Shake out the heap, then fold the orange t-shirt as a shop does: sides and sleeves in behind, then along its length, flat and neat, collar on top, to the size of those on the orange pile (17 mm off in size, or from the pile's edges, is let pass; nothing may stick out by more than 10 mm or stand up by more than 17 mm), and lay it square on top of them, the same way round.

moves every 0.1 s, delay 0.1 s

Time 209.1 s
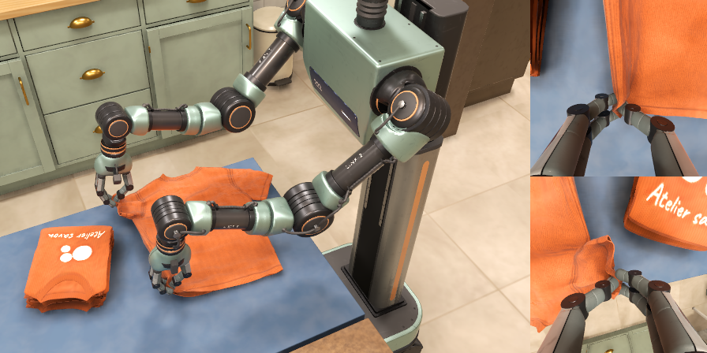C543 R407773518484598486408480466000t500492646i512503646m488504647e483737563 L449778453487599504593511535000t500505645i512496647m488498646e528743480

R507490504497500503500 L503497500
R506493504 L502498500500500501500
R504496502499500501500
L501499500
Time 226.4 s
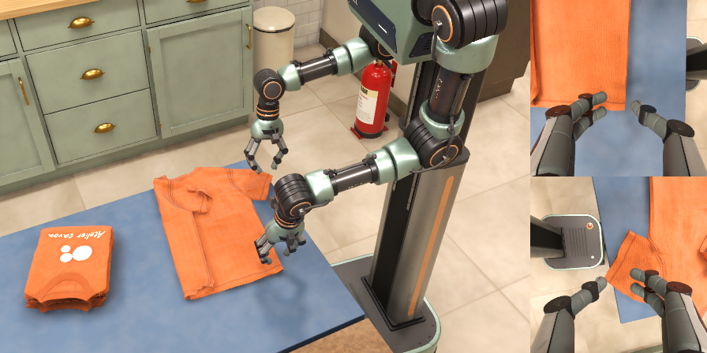C543 R504779553496597477406489468032t500475646i512524646m488524647e578698590 L510778476488598514594507532032t500525645i512476647m488476646e591703492

R502515499501500503500 L500515501497500499500
R501515500 L500514500
R500513500500500501500 L501512500
R500509500 L501509500
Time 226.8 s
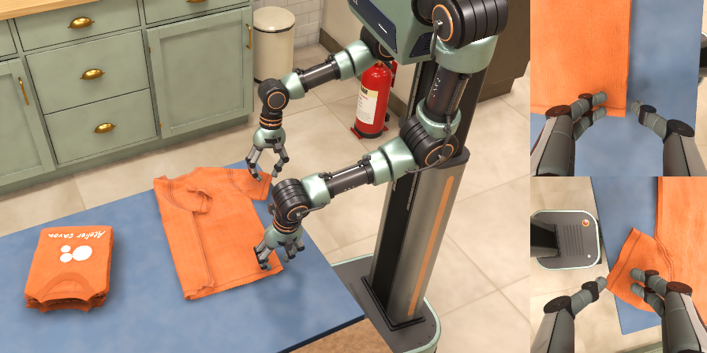C543 R504785553493597478406486468032t500475646i512524646m488524647e578699589 L510785476489599512595507532032t500525645i512476647m488476646e589703492

L501504501
hold
hold
L501500500
R501500501t500504500i500497500m500496500 Lt500497500i500504500m500504500
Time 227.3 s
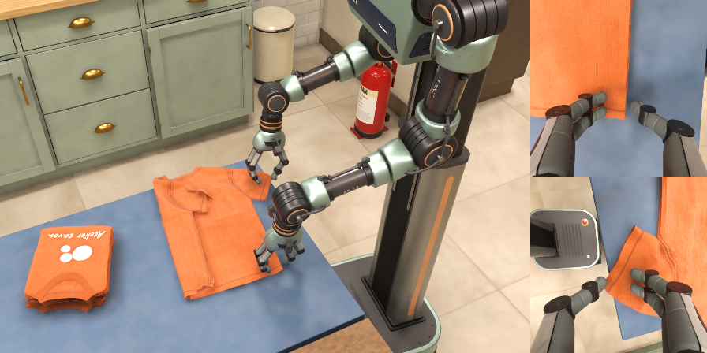C543 R504786553493597478406486468032t500475646i512524646m488524646e577699589 L510786476489599512595507532032t500525645i512476647m488476646e589703492

R500500501500500499500t500505500i500496500m500495500 L500501500t500496500i500505500
R500500501501500497500t500505500 L499501499i500505500m500504500
R499500500502500496500t500505500i500496500m500495500 L498501499500499501500t500496500i500505500m500504500
R498500499502500496500t500505500i500496500m500495500 L498501499t500496500i500505500m500504500
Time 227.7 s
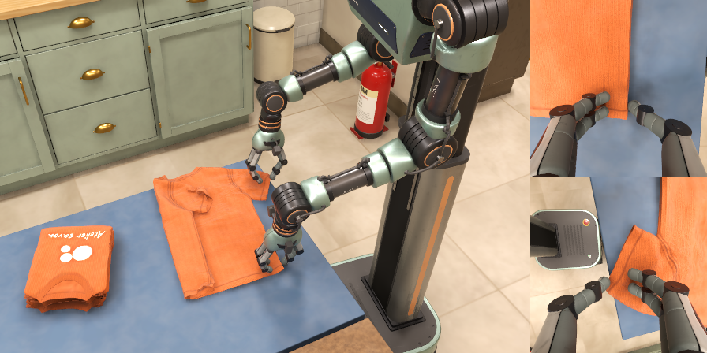C543 R503786553496598480406490468020t500481646i512519646m488519646e576699589 L510786476488599512594507533022t500520645i512482647m488481646e588703492

R498500499501500496500t500505500i500496500 L498501499500500500500i500505500m500504501
R498500499501500496500t500505500i500496500m500496500 L498501499t500496501i500505500m500504501
R499500500502500496500t500505500i500496500m500496500 L498501499i500505500m500504501
R499500499502500497500t500505500i500496500 L499501499t500496500i500505500m500504500
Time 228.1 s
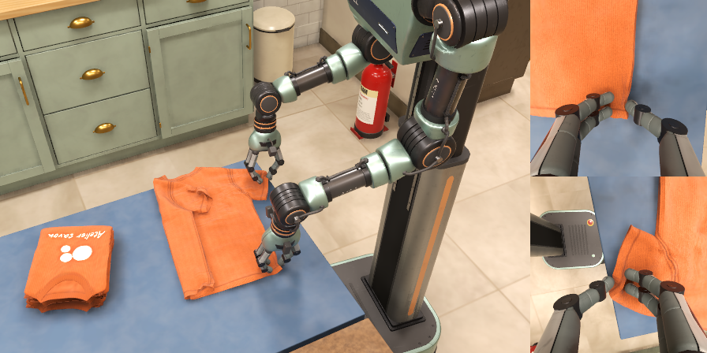C543 R502786552501598481406494468011t500487646i512515646m488515646e572700588 L509786476488599512594507532014t500517646i512487647m488485647e587703491

R499500499501500498500t500499500i500496501m500496501 L499501499t500495500i500505500m500505500
R499500499t500498500i500496501m500496501 L499501499t500495500i500505500m500505500
R499500500i500495500m500496501 L499501499t500495500i500505500
R499501500i500494499m500495500 Lt500495500i500505500m500504501
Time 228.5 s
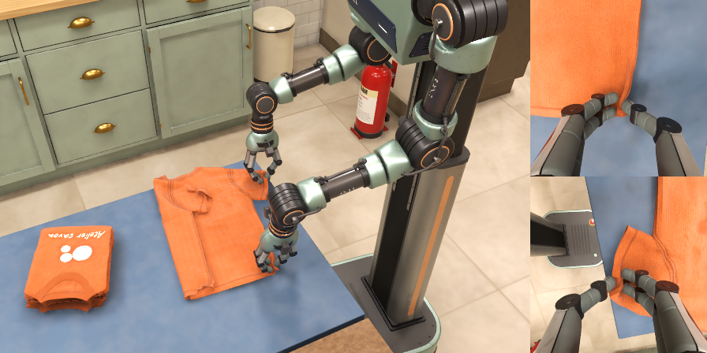C543 R501785552502598482405496468007t500486646i512511647m488510647e571701587 L508786475488599512594507532003t500512646i512493647m488490646e586703491

Ri500494500m500495500 L501501500t500495500i500506500m500504501
Ri500495500m500495500 Lt500495500i500506500m500504501
Ri500495500m500496501 Lt500494499m500505500
Ri500494500m500496501 Lt500493499m500501500
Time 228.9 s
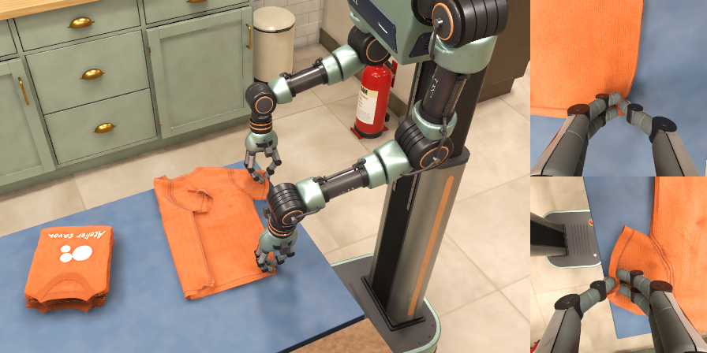C543 R501785552502598482405496468002t500486646i512505647m488505646e570701587 L507785475488599511594508532000t500509647i512496648m488493647e586703491

Rm500496501 Lt500491496i500508496m500506497
Rt500507497i500495497m500496498 Lt500481489i500517491m500515493
Rt500519492i500487493m500488494 Lt500472482i500525486m500523489
Rt500529485i500480488m500481489 Lt500470481i500526485m500524488
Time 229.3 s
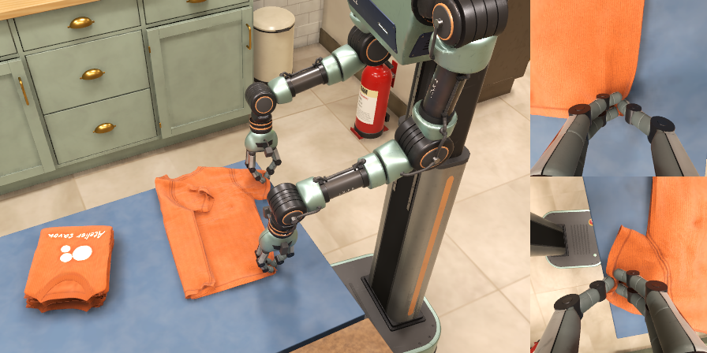C543 R501785552502598482405496468000t500487645i512501646m488502646e570701587 L507786475488599512594507532000t500506646i512497647m488494646e586703491

Rt500529483i500478487m500480488 Lt500471481
hold
Ri500479487
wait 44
R500497500 L501499500
R498493499 L501497500501500499500
R494487498 L500494499
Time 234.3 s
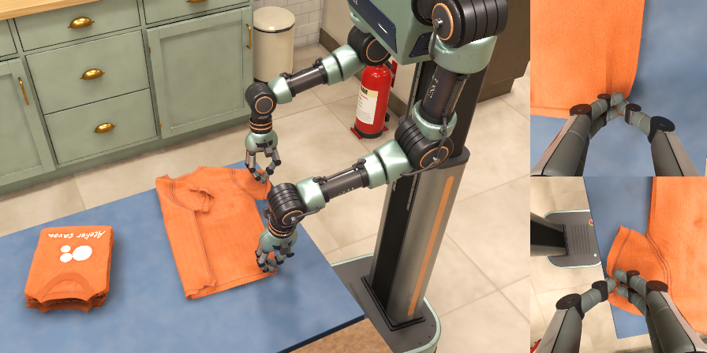C543 R501785552503598482405497468000t500489645i512501646m488502646e570701587 L507785475489599512594507532000t500506646i512498647m488495646e586703491

R492483497499500500500 L499491499501500500500
R491481496 L498490499501500500500
R490482497499500499500 L498490499502500499500
R488483496 L497491499
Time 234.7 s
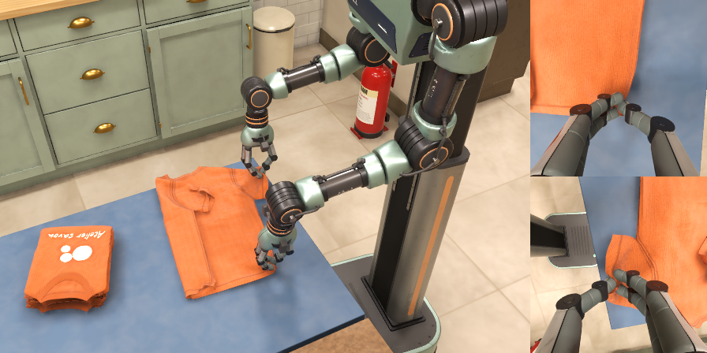C543 R497778550503598481405496468000t500489645i512501646m488502646e568701586 L507782475489599513594506532000t500506646i512498647m488495646e586703490

R487485496500500499500 L497493499501500498500
R487485495501500498500 L496494499501500497500
R486485495501500498500 L496494498501500497500
R486486495 L496495498501500498500
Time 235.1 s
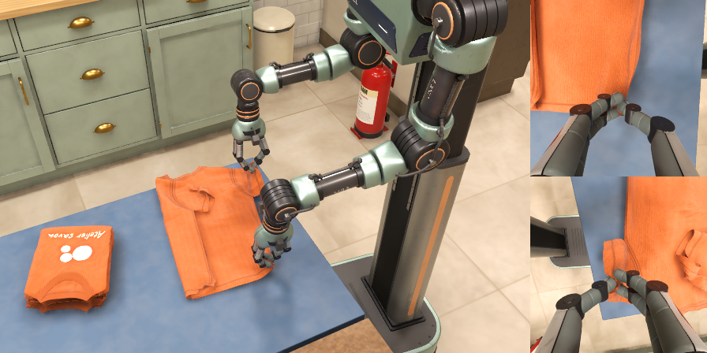C543 R492772549505598482405499468000t500489645i512501646m488502646e562702584 L505780474493599515595502533000t500506646i512498647m488495646e582703488

R486487495500500498500 L496495499501500498500
R485487495 L496495499501500497500
R484488495501500498500 L495495498501500497500
R484490495501500498500 L495497498501500497500
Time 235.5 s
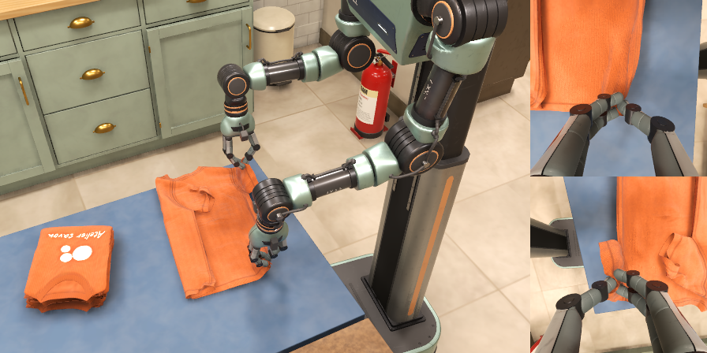C543 R485767546507598482405501468000t500489645i512501646m488502646e555703582 L503778473496599517595498532000t500506646i512498647m488495646e579703487

R483490494501500498500 L495497498501500498500
R483492494 L495497498502500498500
R482495494500500499500 L495497498502500497500
R482498494501500498500 L494498498
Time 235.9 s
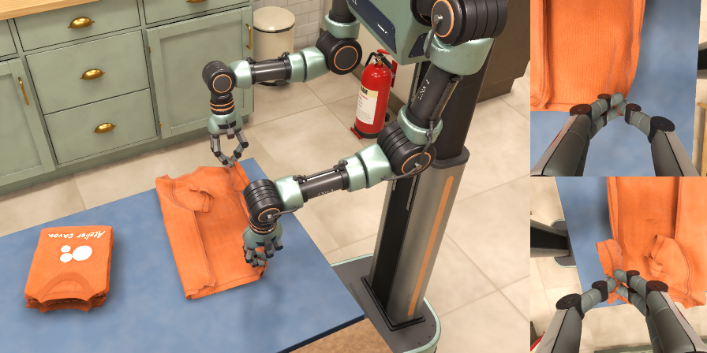C543 R478764544510598483405504468000t500489645i512501646m488502646e546703580 L501777472500598519594494532000t500506646i512498647m488495646e574702484

R482501494 L494500498500500498500
R482504494 L495501498
R483506494500500499500 L495501498500500499500
R483508494501500499500 L496502499501500499500
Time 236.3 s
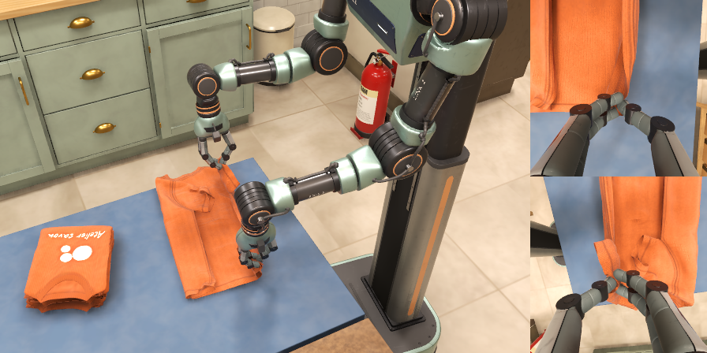C543 R470765541512598484406506468000t500489645i512501646m488502646e537701578 L498777471502598519594491532000t500506646i512499647m488495646e571702483

R484509495 L495502499501500499500
R484510495501500500500 L495502498
R484510495 L496502498500500499500
R485510495501500499500 L496502498500500499500
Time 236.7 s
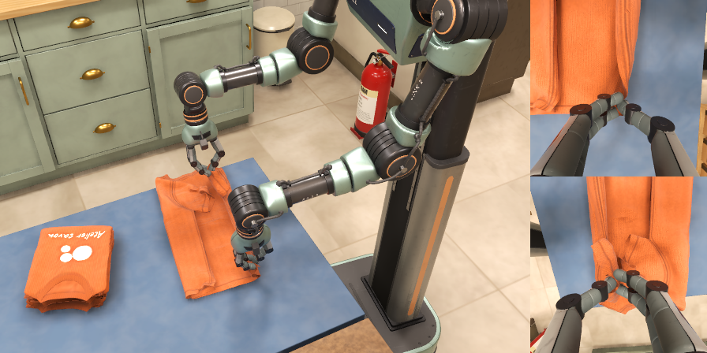C543 R463769539513598486406508468000t500489645i512501646m488502646e528699576 L496778471504598520594489532000t500506646i512499647m488495646e567701481

R485510495 L495503498500500499500
R485510494501500499500 L495504498500500499500
R486511494 L496504499501500499500
R486512495501500500500 L497505499501500498500
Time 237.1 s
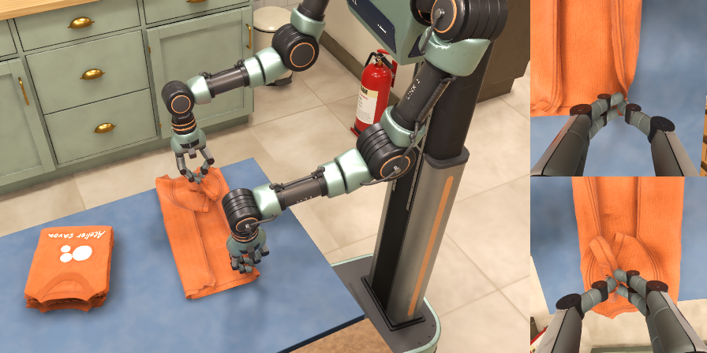C543 R456774537515598487406510468000t500489645i512501646m488502646e518695573 L494780470506598521594488532000t500506646i512499647m488495646e563700479

R487512496501500500500 L496506499
R489509496501500500500 L497505499
R493506497 L498503499
R497503499 L500501500
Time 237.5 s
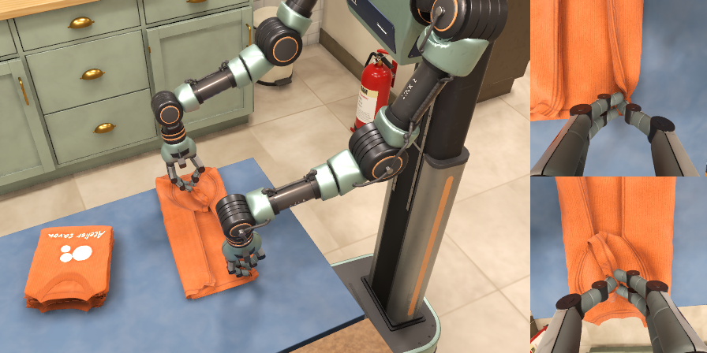C543 R451779535516598489406511468000t500489645i512501646m488502646e509689570 L492783469507597521594486532000t500506646i512499647m488495646e560698477

R500500500500500500500 L501500501500500500500
hold
hold
L500499500
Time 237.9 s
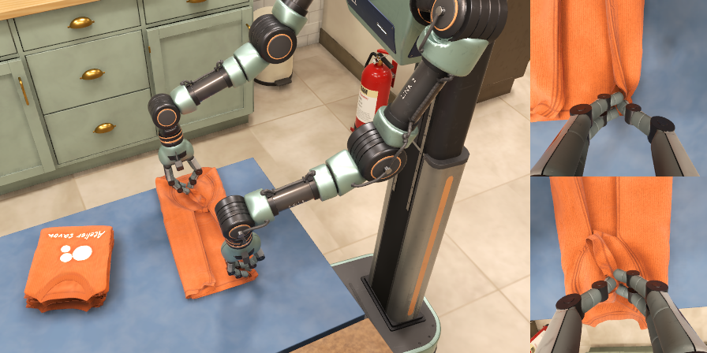C543 R450779534516598489406511468000t500489645i512501646m488502646e508688570 L492783469508597521594486532000t500506646i512499647m488495646e559698477

hold
L500499500
R500499500 L499499500500500499500
R498499500 L497499499
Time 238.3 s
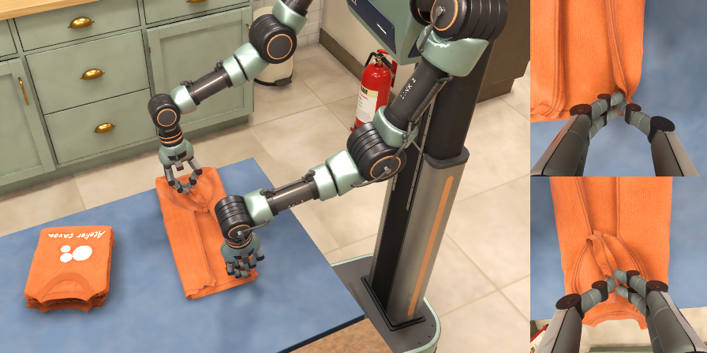C543 R450779534516598489406511468000t500489645i512501646m488502646e507688570 L491783469508597521594486532000t500506646i512499647m488495646e559698477

R497499499 L496498499500500499500
R497499499 L496499499500500499500
R497499499 L496499499500500498500
R498499499500500501500 L497498499
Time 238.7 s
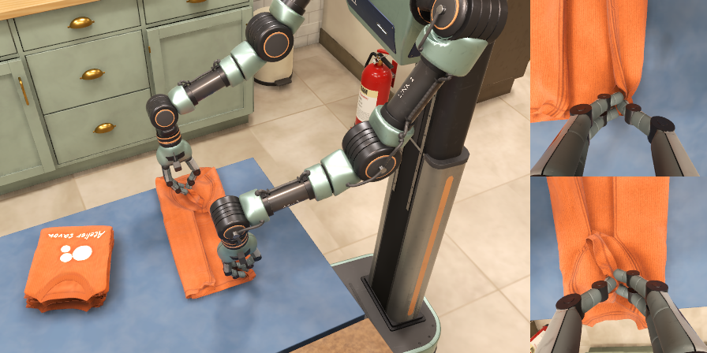C543 R449780534516598489406511468000t500489645i512501646m488502646e505686569 L489783469510597521593484532000t500506646i512499647m488495646e555696476

L499498499
R501498500 L500499500
hold
hold
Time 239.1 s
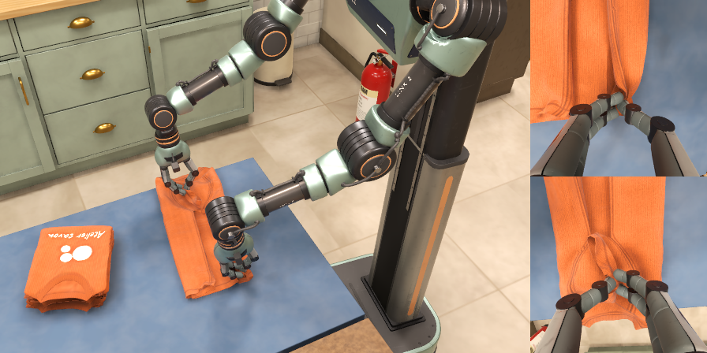C543 R448780534515598489406511468000t500489645i512501646m488502646e504686569 L489783468511597522593483532000t500506646i512499647m488495646e554696475

hold
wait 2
R499498500t500524487i500483490m500484491 L500498500501500500500t500475484i500519488m500519489
R498498500t500511494i500498496m500498496 Lt500491493i500504495m500505496
R498498500499499501500t500496500i500513500m500513500 L499499499t500508499i500488499m500491500
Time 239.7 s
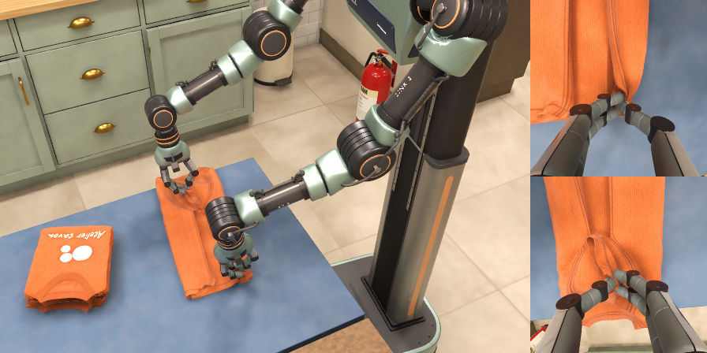C543 R447779533515598489406510468000t500489645i512502646m488503646e503684569 L488782468511597522593483532000t500506645i512498647m488494646e553695475

R499499500499499502500t500491501i500517501m500516501 L498499499t500514501i500483500m500487501
R498499500499500502500t500488502i500517501m500517502 L497499499t500516502i500482501m500486501
R498499499499500502500t500492501i500510501m500509501 L498499499t500510501i500489501m500491501
R498499499499500502500t500498500i500504500m500503500 L497499499t500503500i500496500m500497500
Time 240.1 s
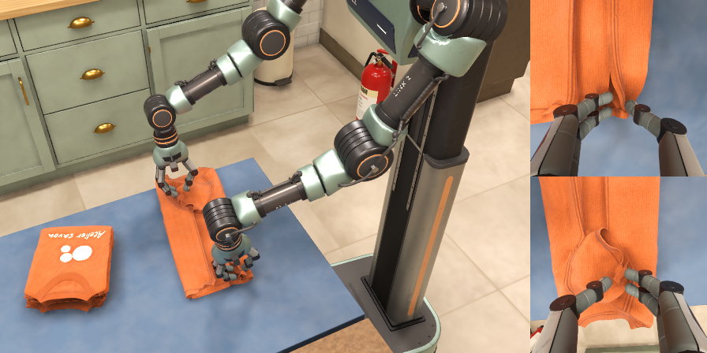C543 R446780533512598487406507467024t500479646i512520647m488520647e503685569 L487783468511597522593482532024t500521646i512480647m488480647e552695474

R498498499499500503500 L497498499499500502500
R497498499499500504500i500499500 L496499499t500499500i500501500
R496498499499500504500 L495499499499500503500
R493498498498500505500 L492498497499500504500
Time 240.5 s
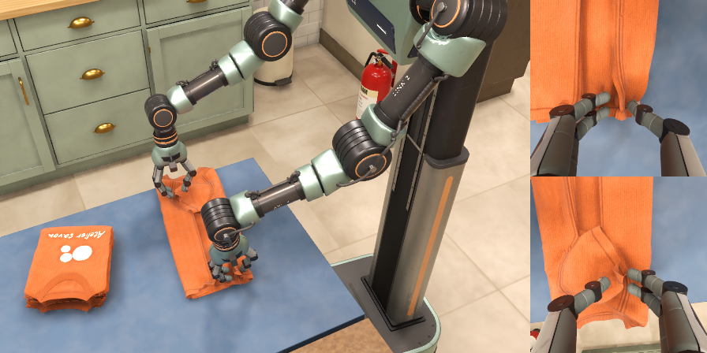C543 R444779532508599486406503467023t500480645i512519647m488520646e505686569 L485783467508597521594485532023t500521646i512481647m488481647e551694474

R491498497498500507500 L491498497499500504500
R490498497498500507500 L490497496498500504500
R489496496497500507500 L489496496498500505500
R488493496497500506500 L488494496498500505500
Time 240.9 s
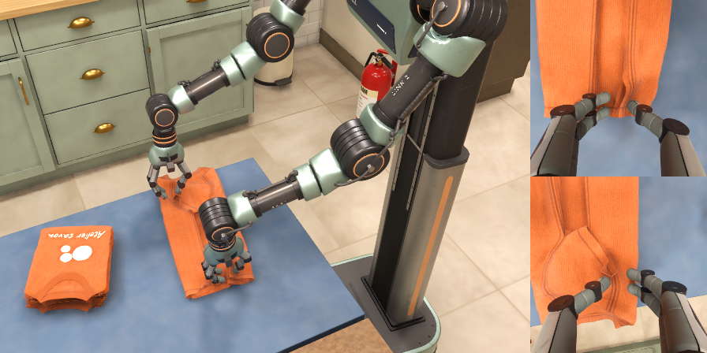C543 R439779531499598483406493467022t500480645i512519647m488520646e506687570 L480782466502598519594491532023t500520646i512481647m488481647e550694474

R489491496498500505500 L487491496499500505500
R489486496 L489486496499500505500
R491481497 L492482496498500505500
R494476498 L495477498498500504500
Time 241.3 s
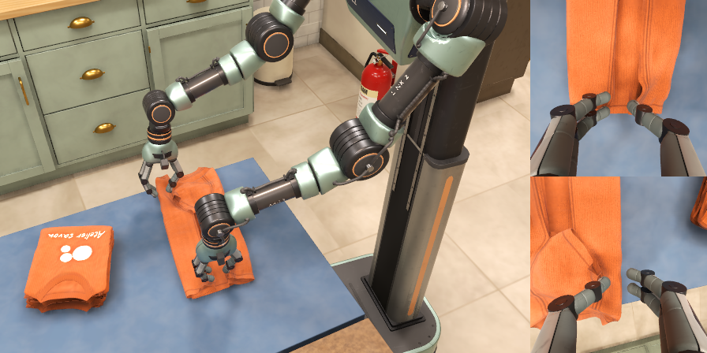C543 R433773529494598481406488467022t500480645i512519647m488520646e505686569 L475776464495598517595500532023t500520646i512481647m488481647e551694474

R497474499 L497474499499500503500
R499477500 L499477500500500502500
R499480499 L499480500499500502500
R501489500 L500489500
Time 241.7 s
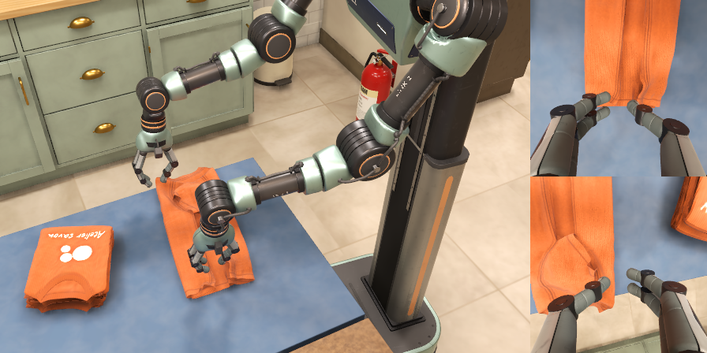C543 R433765528494598481406488467022t500480645i512519647m488520646e507688570 L474768463492598516595503532023t500520646i512481647m488481647e554696476

hold
hold
hold
R501491498499500499500t500495500i500505500m500504500 L496490501502500501500t500504500i500496500m500496500
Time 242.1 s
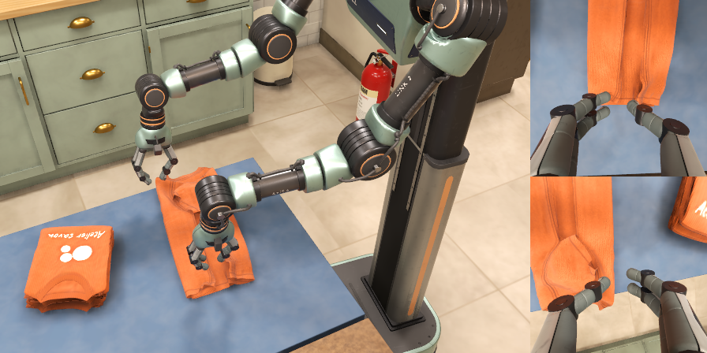C543 R432764528494598481406488467022t500480645i512519647m488520646e508688570 L473767463492598515595503532023t500520646i512481647m488481647e554696476

R502481495498500498500t500491500i500509500m500508500 L490480501503500501500t500509500i500491500m500491500
R501469490496500497500m500508500 L482467502504500502500m500492500
R502463487494500495500 L478459503506500502500
R501457485494499494500 L475453505507500503500
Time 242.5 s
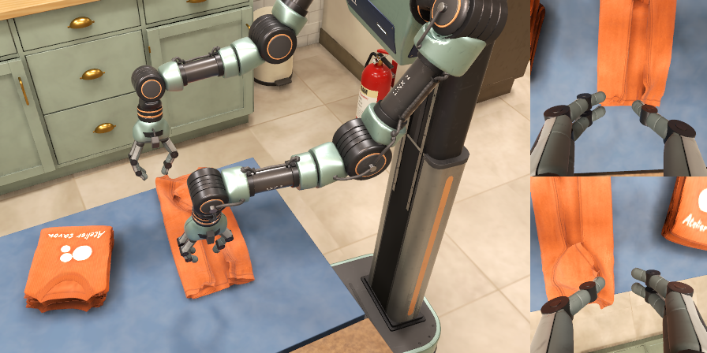C543 R433753525499597476406491468039t500471645i512527647m488527646e507687569 L467755464489597521594503533039t500529646i512473647m488473647e549693474

R502457485494499494500 L477453506506500502500
R502455483495499495500 L477452508506500502500
R503457484496500496500 L478453509505500501500
R502454482496500496500 L479452510505500500500
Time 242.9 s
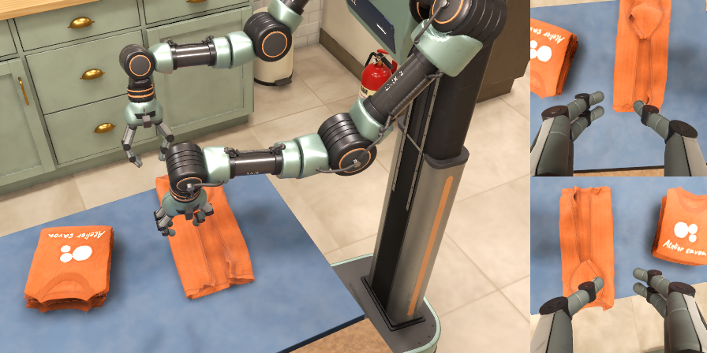C543 R433736518506595469406495467040t500471645i512528647m488528646e504684566 L457736467487595529594503533040t500529646i512472647m488472647e541688472

R502454481497500496500 L479452511505500500500
R501454480497500496500 L480453512504500500500
R501456481497500497500 L481455513504500500500
R502462484497500498500 L485462511503500500500
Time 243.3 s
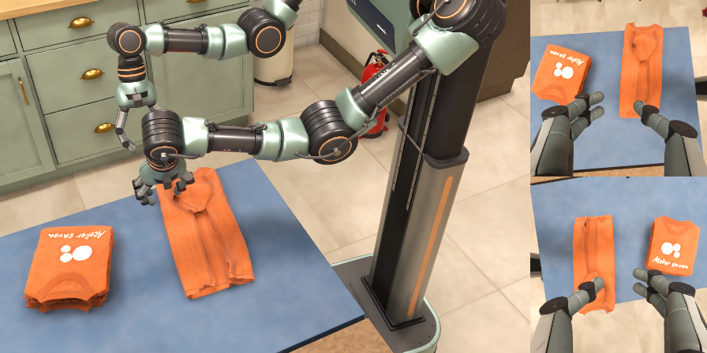C543 R433717509510593465405498468040t500471645i512528647m488528646e499678561 L448717472487593535594501533040t500529646i512472647m488472647e531679472

R502473488498500498500 L491473508503500500500
R502485493 L496484506
hold
hold
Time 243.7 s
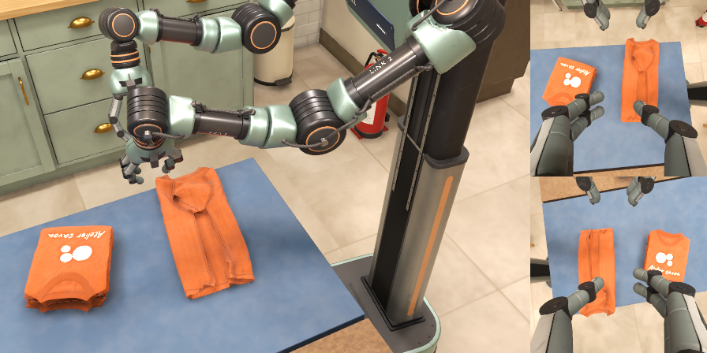C543 R434710506512592463405500468040t500471645i512528647m488528646e498675559 L445710474487592537594500533040t500529646i512472647m488472647e528675472

hold
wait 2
B499496504
B498489511
B496480520
